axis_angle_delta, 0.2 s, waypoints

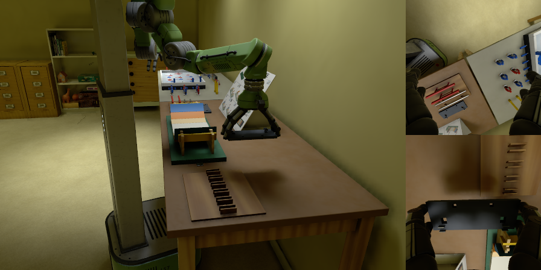R 239 -505 914, 0 0 -100, -97 26 0, 126, tips 19 -86 139, 18 86 139, -18 86 139, -18 -86 139. L 208 478 998, 8 16 -98, 64 75 17, 126, tips 19 96 131, 18 -96 132, -18 -96 133, -18 96 133. Base. Camera -252 -1232 1259, 38 85 -37, 92 -40 0

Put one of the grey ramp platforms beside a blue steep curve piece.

right position: 0.1 -0.2 -0.2; rotation: 0.78 0.59 0.19 0.1; thumb: 0.0 0.9 0.4; index: 0.0 -1.3 0.6; middle: 0.0 -0.9 0.4; ring: 0.0 1.0 0.5
left position: 0.2 -0.2 0.1; rotation: 0.83 0.55 -0.01 0.1; thumb: 0.0 0.0 0.0; index: 0.0 0.0 0.0; middle: 0.0 0.0 0.0; ring: 0.0 0.0 0.0
base: -1.3 1.8 0.0
